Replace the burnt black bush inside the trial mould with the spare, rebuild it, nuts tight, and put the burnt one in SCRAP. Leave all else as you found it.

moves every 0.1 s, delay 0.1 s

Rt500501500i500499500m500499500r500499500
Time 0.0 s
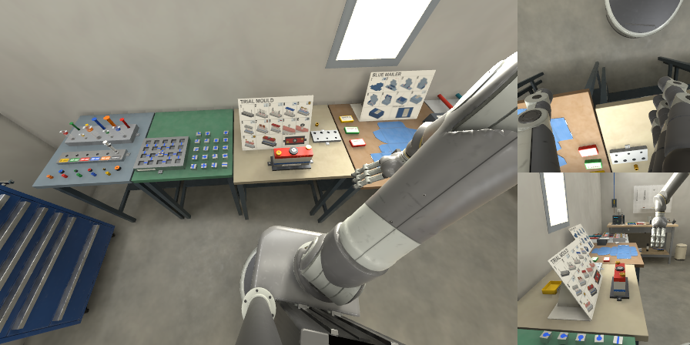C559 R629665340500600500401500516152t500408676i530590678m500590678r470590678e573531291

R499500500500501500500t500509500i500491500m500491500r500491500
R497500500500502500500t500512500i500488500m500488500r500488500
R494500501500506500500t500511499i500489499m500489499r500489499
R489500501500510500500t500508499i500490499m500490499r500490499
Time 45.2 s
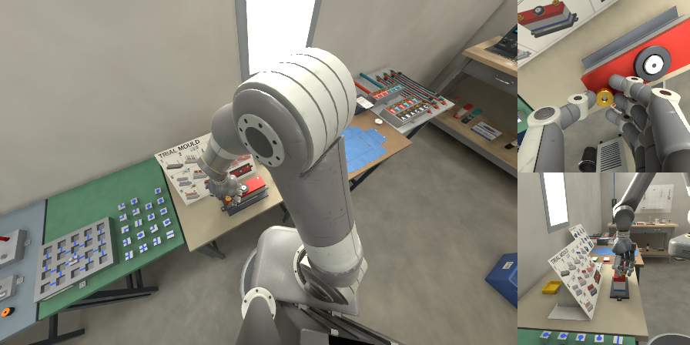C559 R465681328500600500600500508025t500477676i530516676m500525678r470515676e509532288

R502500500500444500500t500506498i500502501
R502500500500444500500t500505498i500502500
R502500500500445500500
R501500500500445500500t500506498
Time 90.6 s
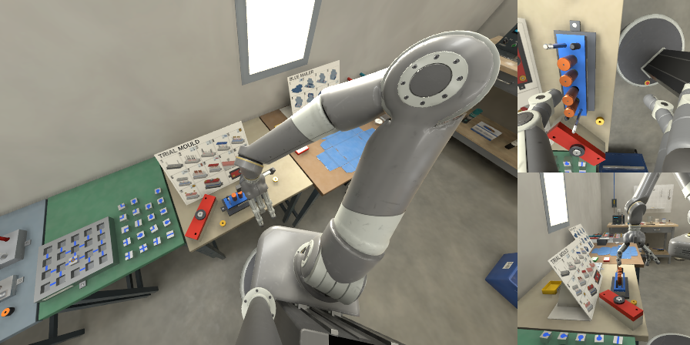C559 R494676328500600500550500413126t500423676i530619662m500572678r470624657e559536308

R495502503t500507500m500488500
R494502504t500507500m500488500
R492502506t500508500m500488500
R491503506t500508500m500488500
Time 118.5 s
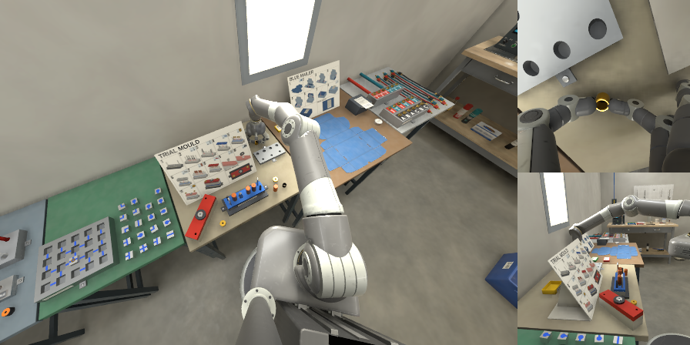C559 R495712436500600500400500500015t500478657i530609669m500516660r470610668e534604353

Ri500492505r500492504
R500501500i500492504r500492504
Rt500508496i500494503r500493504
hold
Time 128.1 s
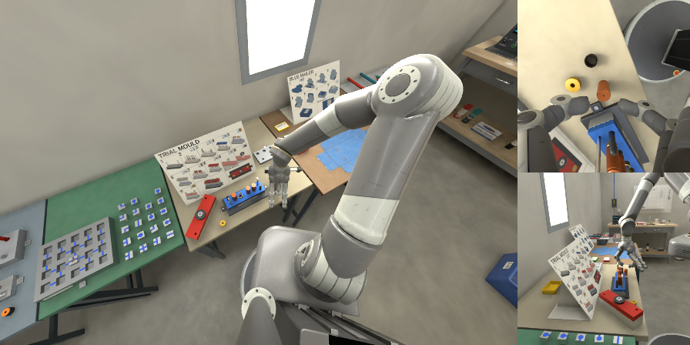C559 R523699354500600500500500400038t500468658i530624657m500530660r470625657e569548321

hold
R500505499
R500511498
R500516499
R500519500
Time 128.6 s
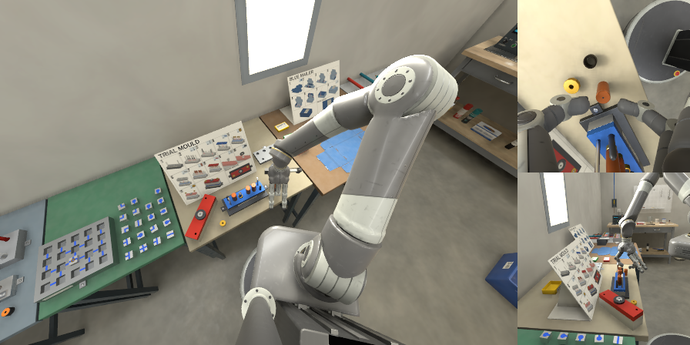C559 R523701354500600500500500400038t500468658i530624657m500530660r470625657e568549323

R500517500
R500512500
R500506499
hold
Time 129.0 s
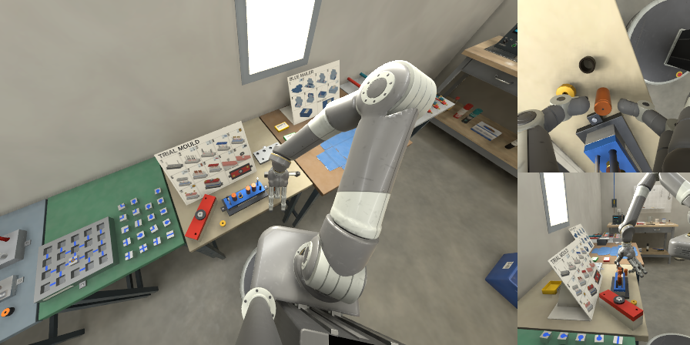C559 R522708354500600500500500400038t500468658i530624657m500530660r470625657e566554328

hold
Rt500505500m500496500
Rt500513500m500488500
Rm500488500
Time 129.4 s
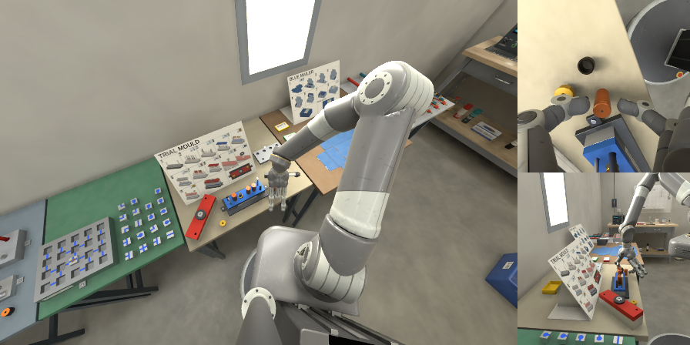C559 R523709354500600500500500400035t500470658i530624657m500528660r470625657e565554328

Rt500499500m500499499
Rt500498499i500499501m500499498r500497503
Rt500500498i500495504m500496496r500493506
Rt500505497i500491508m500491496r500493506
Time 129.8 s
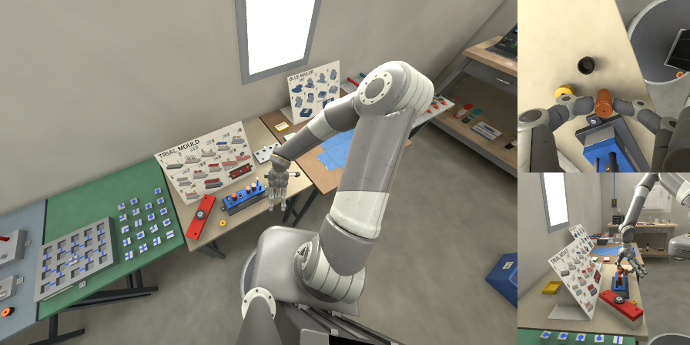C559 R523709354500600500500500400025t500474658i530624658m500522659r470624658e565554328

Rt500506498m500492497r500492506
Rt500506498i500492506m500493498r500492506
Ri500492506m500493498r500492506
Ri500492506m500492497r500492505
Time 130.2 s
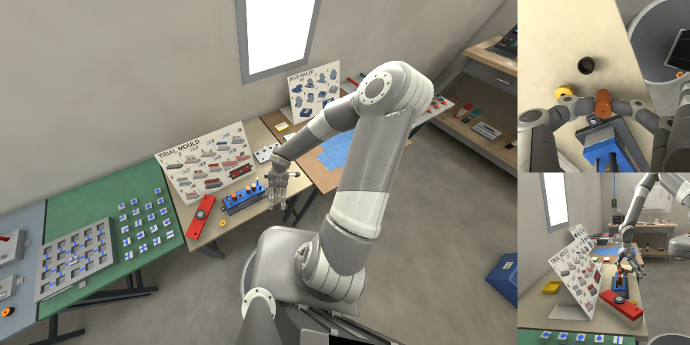C559 R523709354500600500500500400019t500477657i530614666m500520659r470614665e565554328

Rt500505498i500492505r500492505
Rt500506498i500496502m500491497r500492505
R500495500r500492505
R500487500i500497502r500492504
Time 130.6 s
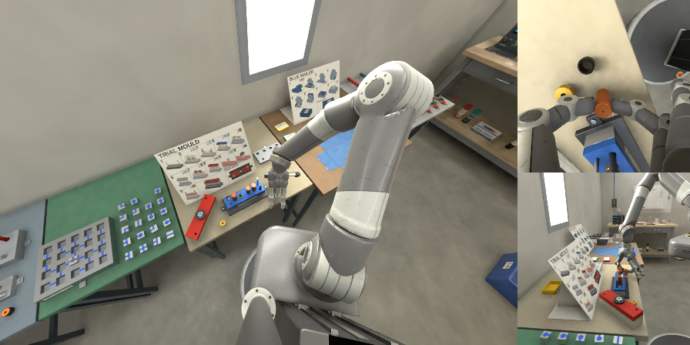C559 R523708354500600500500500400019t500477657i530606671m500519659r470605671e565554328

R496476499500499500500i500494503m500491496
R487464496500496500500e505481479
R480457493500493500500i500497501r500496502
R475455492500492500500i500496502
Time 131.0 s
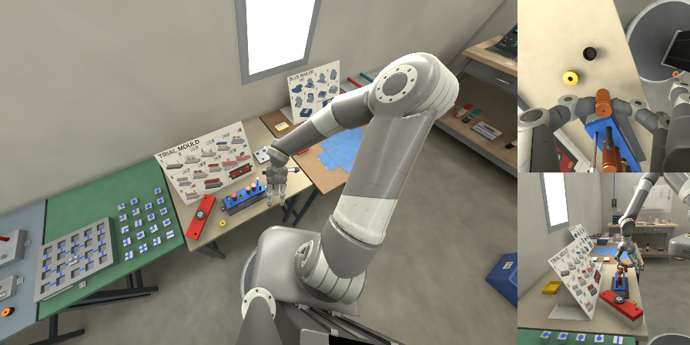C559 R519696352500600500504500400019t500477657i530600674m500520660r470598675e567548321

R469461490499490500500
R462472488499487500500i500495502
R456485486499485500500
R452495485499484500500
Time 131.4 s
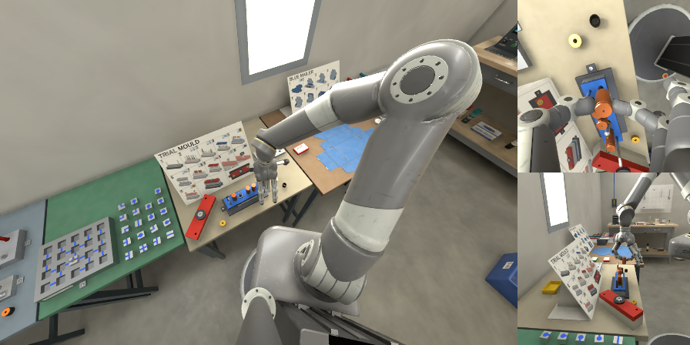C559 R504681348500600500522500402019t500477657i530596676m500520660r470595676e564540313

R451500484500484500500
R451502484500484501500
R460504486500487501500
R475506492500492501500
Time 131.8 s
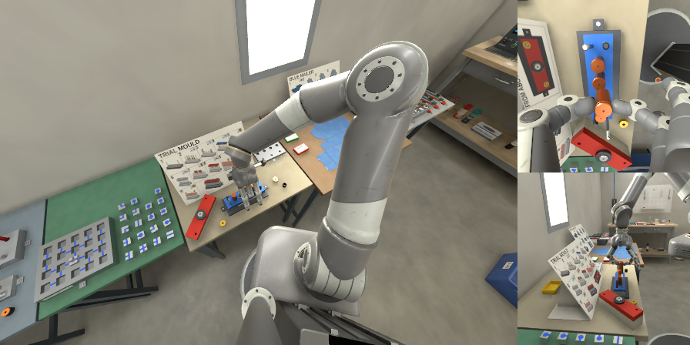C559 R482681340500600500545500411019t500477657i530595676m500519660r470595677e552543320

R488505496500496501500
R496501499
hold
R500500500500500500500
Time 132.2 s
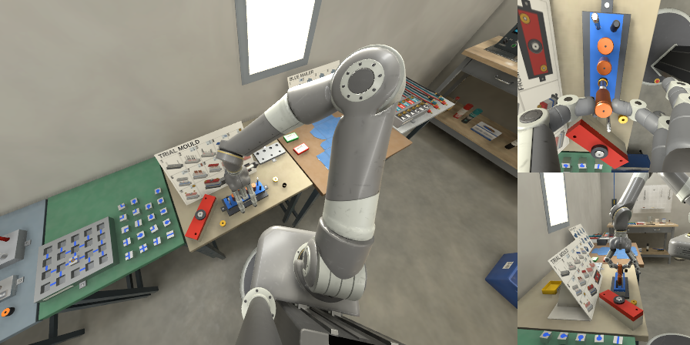C559 R477682339500600500550500413019t500477657i530595676m500520660r470595677e547545323

hold
hold
R501504500m500490495
R501509500
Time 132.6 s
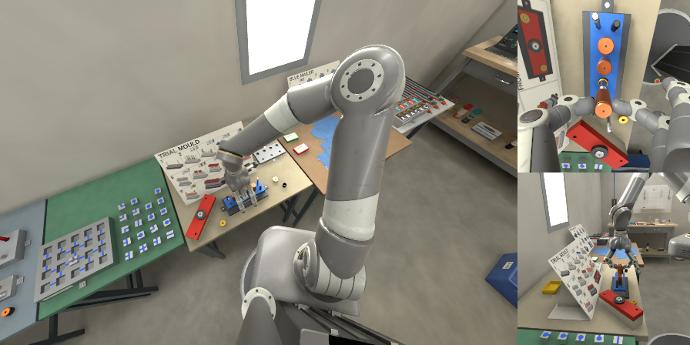C559 R477683339500600500550500413019t500477657i530595676m500519660r470595677e547545323

R500515500
R500518500
R500517500
R500514500
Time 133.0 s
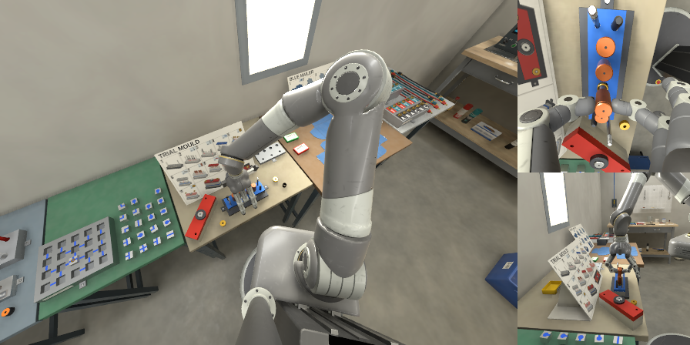C559 R477690339500600500550500413019t500477657i530595676m500519660r470595677e545549326

R501512500
R500509500
R500504500
hold
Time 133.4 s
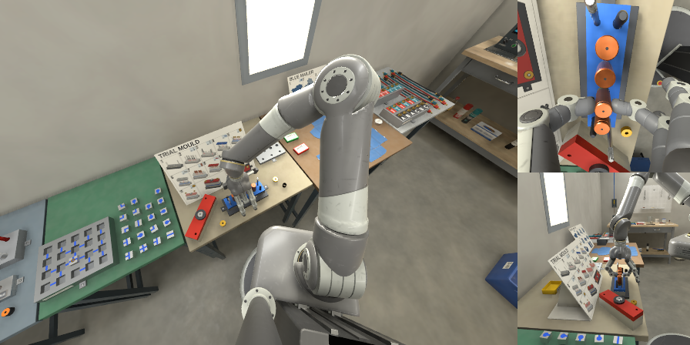C559 R477695339500600500550500413019t500477657i530595676m500519659r470595677e543552329

hold
Rt500502500m500495498
Rt500500501m500499500
Rt500498500m500501500
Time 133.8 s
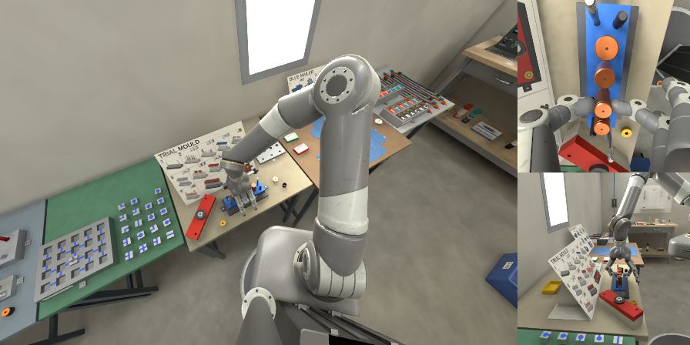C559 R477695339500600500550500413019t500477658i530595676m500519659r470595677e542552329

Rt500497500m500503500
Rt500496499m500504499
Rt500492500i500508496m500508500r500509496
Ri500519490r500517491
Rt500495500i500520488r500518489
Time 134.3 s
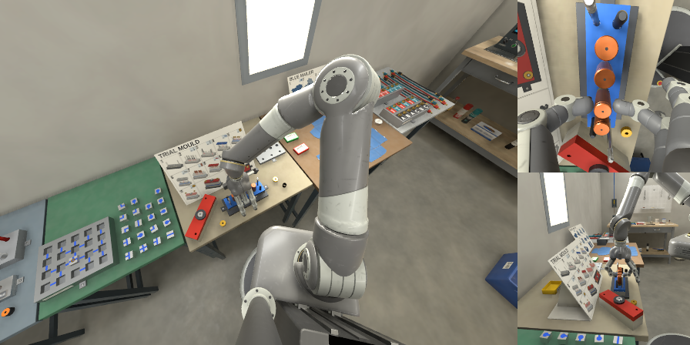C559 R478695339500600500550500413028t500473657i530596676m500524659r470596676e542552329

R500500500t500498500i500517488r500514490
Ri500512491r500512491
Ri500510492r500512491
Rm500501501r500509493
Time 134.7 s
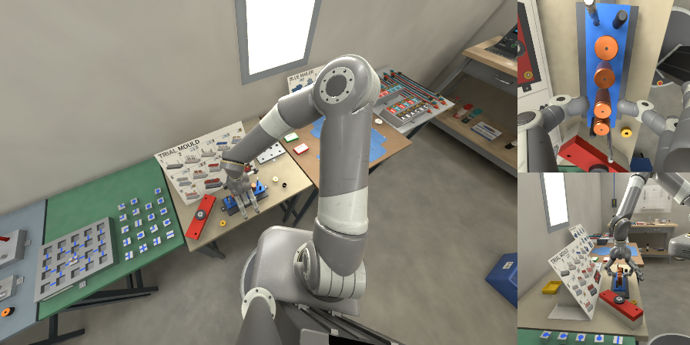C559 R478695339500600500550500413037t500468657i530618662m500529660r470615664e542552329

R500497500i500502498
R500491500i500504497
R501483500r500502498
R503475502i500503497
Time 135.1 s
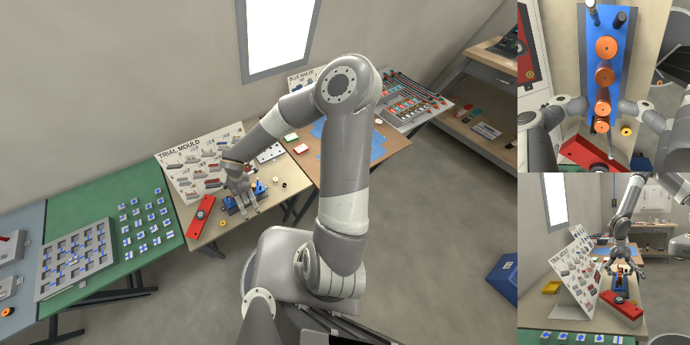C559 R478693339500600500550500413038t500468658i530622660m500529660r470623659e543551328

R509472505
R516472510e524487484
R518476511
R514484508
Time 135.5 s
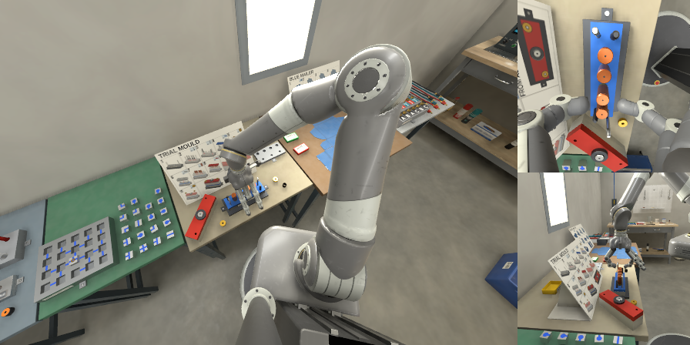C559 R481681341500600500550500413038t500468658i530625657m500529660r470623659e551544321

R507492504
R502497502
hold
hold
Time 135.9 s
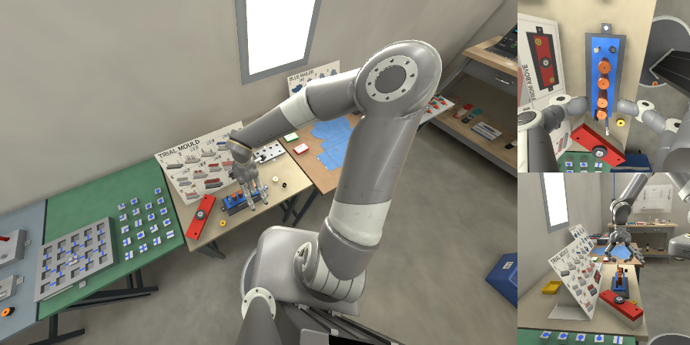C559 R485676343500600500550500413038t500468658i530625657m500529660r470623659e555542318

hold
Rt500498503i500498502m500502502r500501499
Rt500487512i500490508m500515512r500493505
Rt500466520i500478515m500537519r500486511
Rt500448517i500472518m500547516r500478514
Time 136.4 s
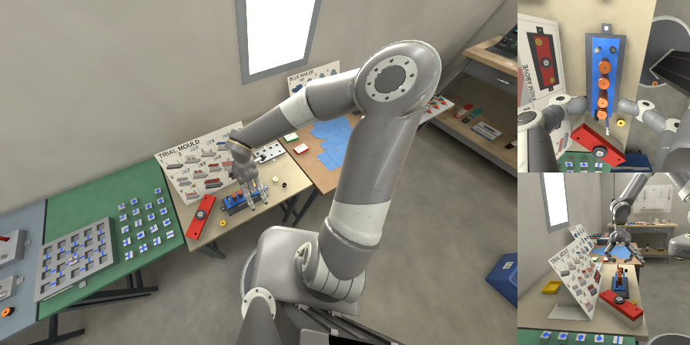C559 R485676344500600500550500413045t500465661i530623659m500533664r470621661e555542318

Rt500453508i500475514m500541507r500476512
Rt500472500r500482508
Rt500485497m500513498
Rt500494498m500507498
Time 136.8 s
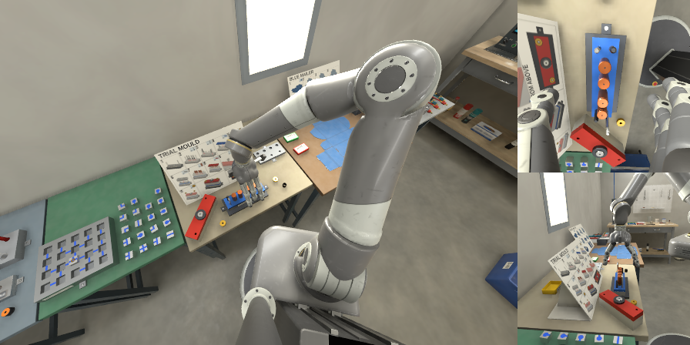C559 R485676344500600500550500413147t500413678i530594677m500583680r470593677e555542318

hold
Rt500507499i500491500m500492499r500491500
R499500499500502500500t500511499i500487500m500488500r500487500
R497500498500504500500t500510499i500488500m500488500r500488500
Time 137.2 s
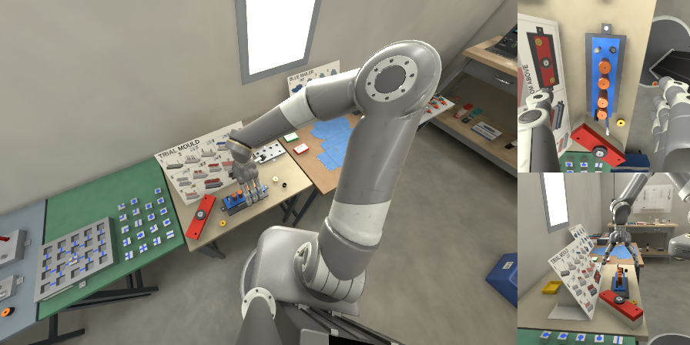C559 R485676344500600500550500413152t500410677i530589678m500588678r470589678e555542318

R495499497500506500500t500509499i500489500m500489500r500489500
R492499496500511500500t500507500i500488500m500489500r500488500
R488499493500516500500t500507500i500488500m500489500r500488500
R484499491500520500500t500507500i500489500m500489500r500488500
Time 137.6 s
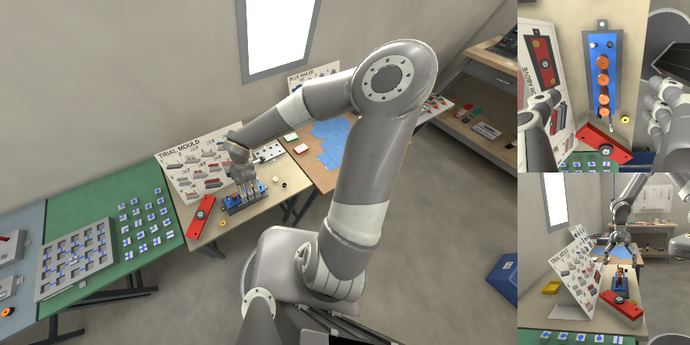C559 R483676342500600500540500408126t500422676i530573678m500572678r470573678e553541318

R481498489500523500500t500507500i500488500m500488500r500488500
R479498488500526500500t500508500i500488500m500488500r500488500
R479498488500527500500t500509500i500488500m500488500r500488500
R478498488500527500500t500510500i500490500m500495500r500495500
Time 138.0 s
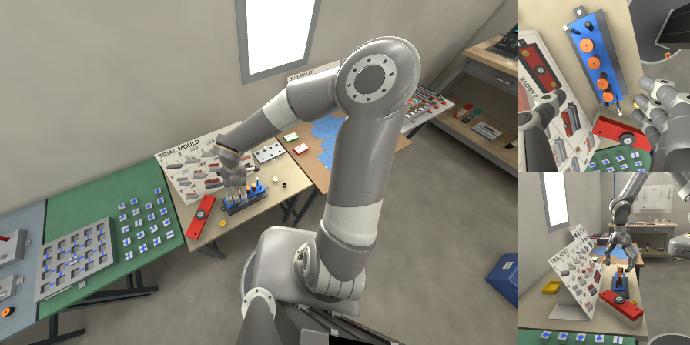C559 R475676337500600500505500400105t500430676i530559678m500558678r470558678e545540316

R478498487500528500500t500510500i500495500m500495500r500495500
R479498487500528500500t500510500i500496500m500496500r500496500
R479498488500527500500t500511499i500498500
R479498488500527500500t500500499m500499500r500499500
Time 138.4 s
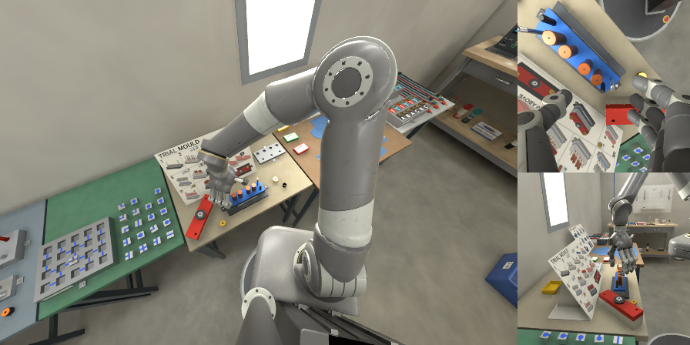C559 R465675332501600500462500407087t500440676i530550678m500551678r470551678e535539314

R478498488500528501500t500502500i500497500m500497500r500497500
R478498488500528501500t500504500i500499500m500499500r500499500
R479498488500527500500t500505500i500498500m500498500r500498500
R479499487500527500500t500503500i500501500m500501500r500501500
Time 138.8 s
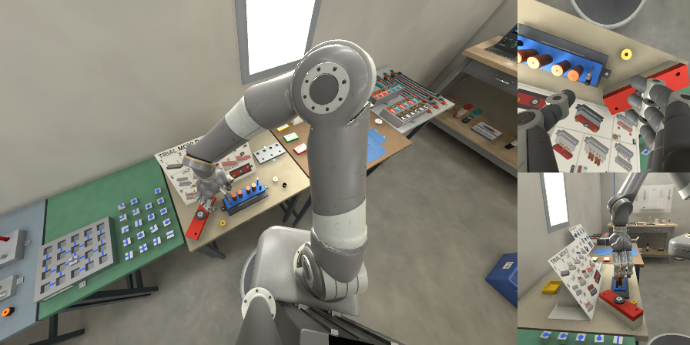C559 R455674327500600500427500432080t500444676i530548678m500548678r470548678e526538311

R478500487500528500500t500502500i500499500m500499500r500499500
R479503488500527500500t500502500i500501500m500501500r500501500
R480509489500526500500
R481514489500525501500
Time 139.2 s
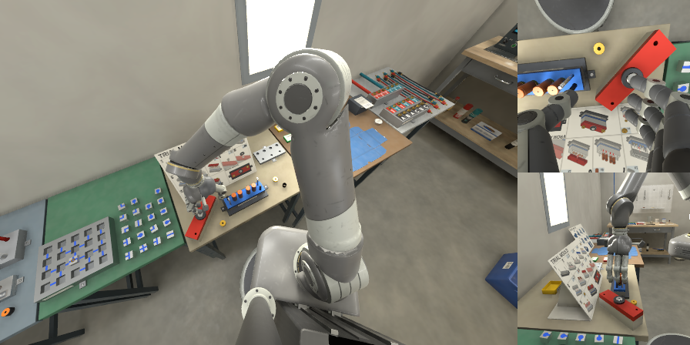C559 R446674321501600500405501469077t500448676i530547678m500548678r470548678e517539308

R482517489500523501500
R484517490500521501500
R485516491500519500500
R487514493500515500500
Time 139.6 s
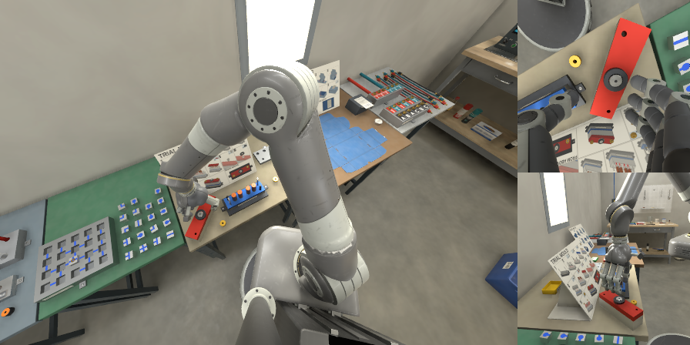C559 R438682316500600500400500505076t500449676i530548678m500548678r470549678e507543308

R491510495501512501500
R495506497501508501500
R497503497500504500500
R498502499500502500500
